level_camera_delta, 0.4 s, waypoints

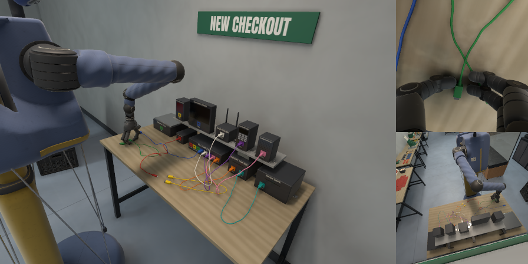R -440 783 1342, -1 100 -1, -46 -1 -89, 21, tips 0 -23 159, 15 22 160, -15 20 161. Base. Camera 787, 3 45 89, 100 -6 0

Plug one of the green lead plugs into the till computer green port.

R503501498501500499489t500506500i500494500m500494500 B500500500
